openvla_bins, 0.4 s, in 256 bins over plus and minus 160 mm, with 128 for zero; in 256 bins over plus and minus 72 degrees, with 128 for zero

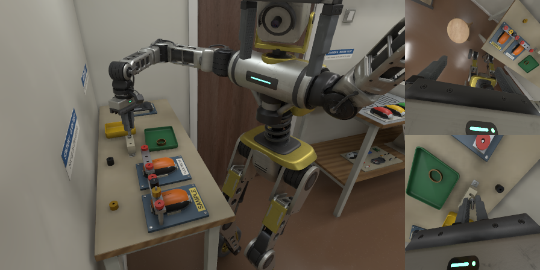R -276 -32 899, -2 86 50, -44 45 -78, 15. L 110 -115 356, -2 86 51, -63 -40 66, 110. Base. Camera 555, 1 -86 -51

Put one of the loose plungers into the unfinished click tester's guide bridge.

164 140 70 128 131 130 22 128 128 128 128 128 128 255 128 128 128
